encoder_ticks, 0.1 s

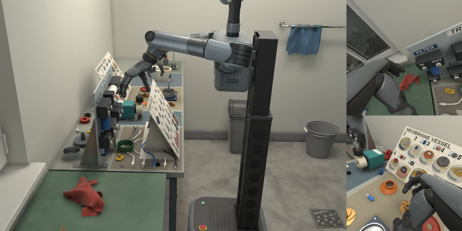R joints 3 80 -8 81 115 -63 -30, 492 -514 152, -17 31 -94, 94 35 -6, 40, tips 17 7 119, 27 84 119, 6 44 75, -13 41 66. L joints 86 119 -75 120 -98 70 -124, 472 380 379, 0 0 -100, -87 -50 0, 96, tips 17 13 122, 29 -106 123, 6 -107 125, -18 -107 121. Torso joints 719. Base. Camera 205 1880 949, 6 -91 -41, -100 -8 1
2086,2961,1957,2970,3360,1331,1708,40,17,7,119,27,84,119,6,44,75,-13,41,66,3024,3396,1197,3417,938,2849,637,96,17,13,122,29,-106,123,6,-107,125,-18,-107,121,719,0,0,2048

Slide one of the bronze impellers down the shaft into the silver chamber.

2124,2944,1894,2981,3268,1454,1891,26,17,18,107,26,74,109,6,44,75,-13,41,67,3024,3395,1197,3416,938,2849,637,96,17,13,122,29,-106,123,6,-107,125,-18,-107,121,719,0,0,2048
